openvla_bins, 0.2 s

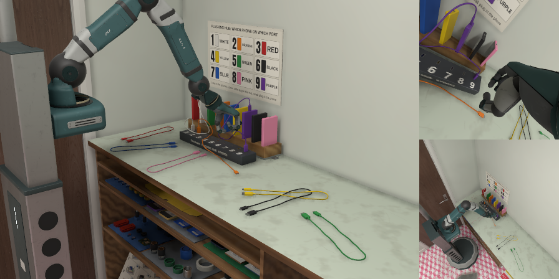R 72 -22 1948, 4 93 37, 94 -15 30, 8, tips 18 31 107, 18 63 108, 6 44 74. Base. Camera 732, -1 -95 -32

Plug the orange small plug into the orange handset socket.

140 147 100 124 137 131 20 128 128 128 128 128 128 128 128 128 128 128 128
